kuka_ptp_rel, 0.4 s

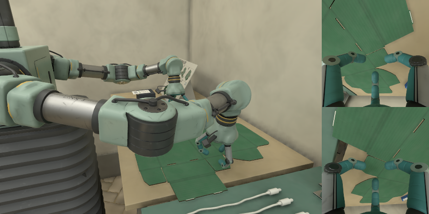R joints 79 33 -78 65 -120 102 89, 617 -223 48, 0 24 -97, 2 97 24, 47, tips 0 -31 133, 27 16 133, -27 16 133. L joints 73 23 -60 66 -142 118 85, 615 143 69, -2 -24 -97, 4 97 -24, 47, tips 0 31 133, 27 -16 132, -27 -16 132. Torso joints 310. Base. Camera 287 -734 441, 26 90 -34, 96 -28 -3

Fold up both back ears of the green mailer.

R: PTP_REL {A1 -0.90, A2 -1.27, A3 -0.08, A4 -3.08, A5 0.18, A6 -1.29, A7 -1.45}
L: PTP_REL {A1 -1.26, A2 -2.35, A3 -0.07, A4 -6.21, A5 0.20, A6 -3.98, A7 -2.11}
L: GRIP(46.9)
